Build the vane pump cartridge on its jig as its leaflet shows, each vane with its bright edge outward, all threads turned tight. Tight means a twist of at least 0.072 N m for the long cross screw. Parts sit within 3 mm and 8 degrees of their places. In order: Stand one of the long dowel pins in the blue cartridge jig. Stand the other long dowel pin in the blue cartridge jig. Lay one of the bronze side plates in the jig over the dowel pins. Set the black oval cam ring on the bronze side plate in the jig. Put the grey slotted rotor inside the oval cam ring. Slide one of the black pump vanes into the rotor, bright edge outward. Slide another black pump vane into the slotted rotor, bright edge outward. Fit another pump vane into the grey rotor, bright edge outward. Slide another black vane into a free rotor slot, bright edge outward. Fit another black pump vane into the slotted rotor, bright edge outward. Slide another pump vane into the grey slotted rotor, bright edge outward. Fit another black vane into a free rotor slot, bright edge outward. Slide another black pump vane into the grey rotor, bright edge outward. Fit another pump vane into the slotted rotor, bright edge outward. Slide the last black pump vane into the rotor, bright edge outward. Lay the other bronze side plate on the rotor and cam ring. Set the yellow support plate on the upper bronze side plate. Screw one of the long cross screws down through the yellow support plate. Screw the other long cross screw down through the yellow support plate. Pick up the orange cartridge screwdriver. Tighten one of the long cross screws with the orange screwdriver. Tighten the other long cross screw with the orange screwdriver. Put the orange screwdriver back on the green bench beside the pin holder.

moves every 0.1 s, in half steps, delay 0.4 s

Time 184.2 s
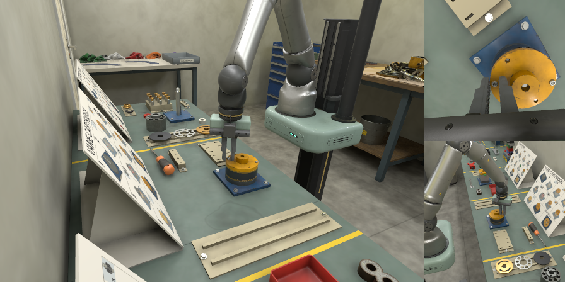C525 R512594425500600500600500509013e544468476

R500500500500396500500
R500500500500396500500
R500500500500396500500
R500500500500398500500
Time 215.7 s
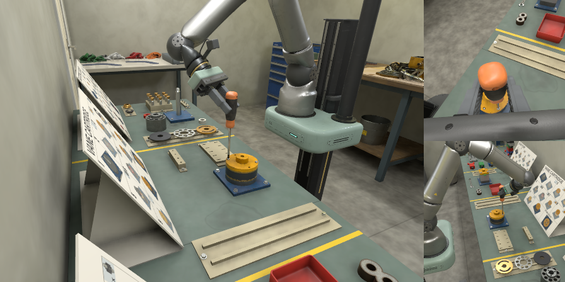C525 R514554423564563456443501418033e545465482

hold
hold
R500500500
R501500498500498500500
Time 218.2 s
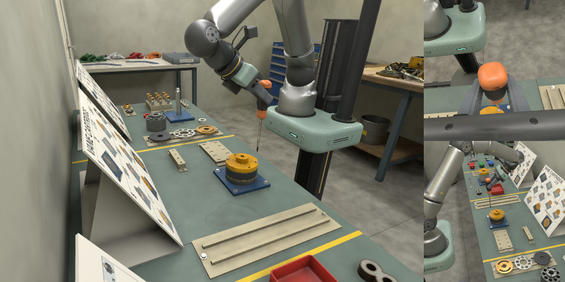C525 R534547421571563531540501408032e547473465

R498516499
R500510500
R502508501
R500506500
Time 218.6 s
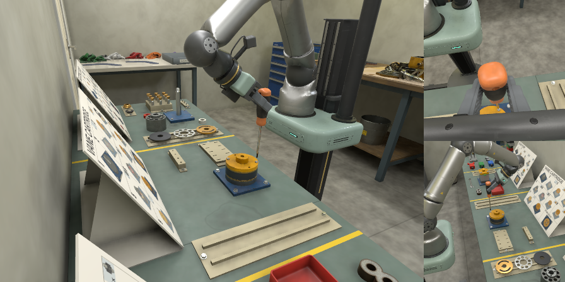C525 R534553421572563528535501406032e545474464

hold
hold
R500504500500514500500
R501504498500530500500
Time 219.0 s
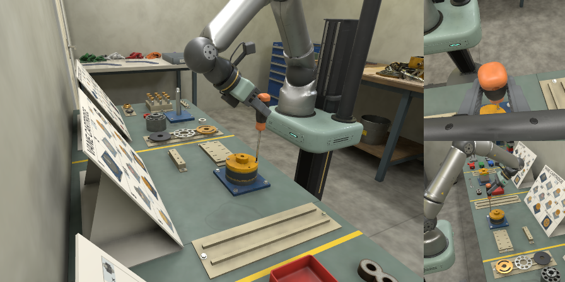C525 R534555421572563528536500407032e545474464

R501504498500536500500
R500504497500536500500
R501504496502534501500
R501504496502534501500
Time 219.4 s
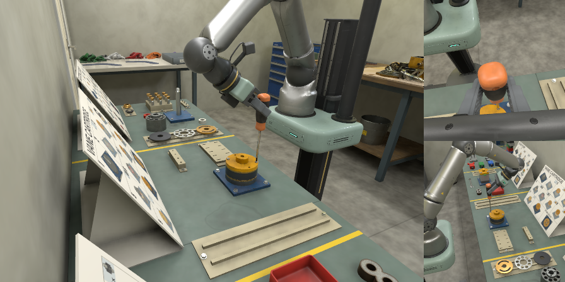C525 R534555421575563520525500403032e545473466

R500504497500536500500
R500504497500536500500
R500504497502536501500
R500504497502536501500
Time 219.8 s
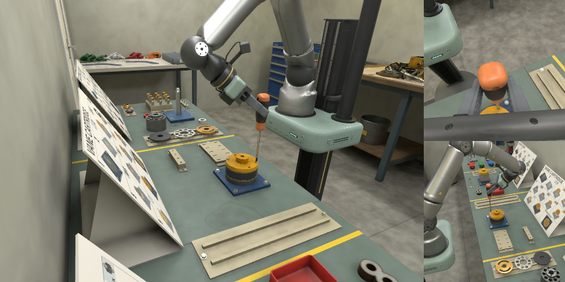C525 R534555421577563503504501400032e546470471

R500504497500536500500
R500504497502534501500
R500500497502522501500
R500494500
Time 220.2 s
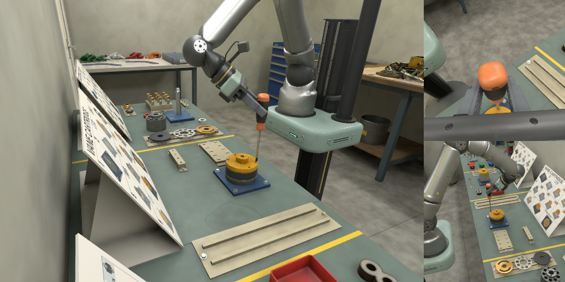C525 R534555420575563480475500403032e548465476

R500478500
R500460500500504500500
R499446502
R498464503
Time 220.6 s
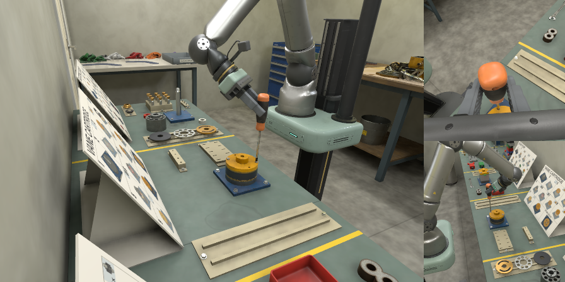C525 R534555420571563470460500408032e551463480

R497484498
R500494500
hold
hold
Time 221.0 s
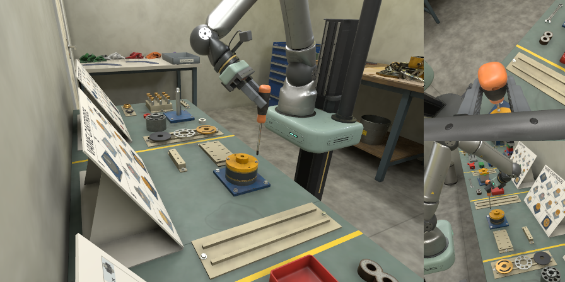C525 R534548420570563468459500409032e554460483

hold
R485502504508502506500
R467506508518504513500
R446518509528506523500
R426532515537510530500
